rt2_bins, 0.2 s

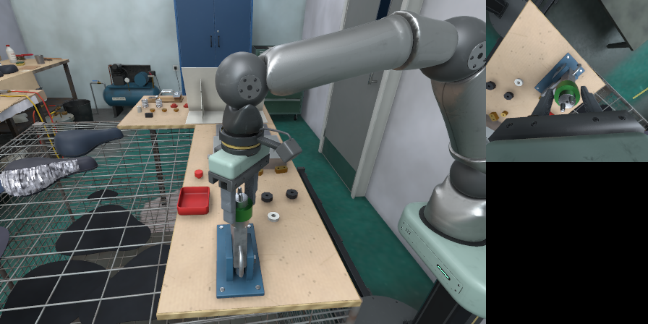R 640 126 186, 0 0 -100, 64 77 0, 54. Base. Camera 671 506 494, -8 -87 -49, -100 8 2

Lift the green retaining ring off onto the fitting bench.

0 128 128 128 128 128 48 131 128 128 128
